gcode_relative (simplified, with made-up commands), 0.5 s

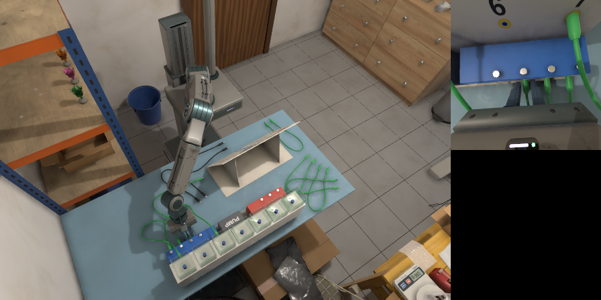R 666 -390 43, 44 0 -90, -1 -100 0, 20. Base. Camera 1020 -444 1266, -45 29 -84, 52 85 2

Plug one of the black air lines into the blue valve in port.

G91 G1 X-11.5 Y2.0 Z21.4 A0.0 B0.1 C0.5 S20.1
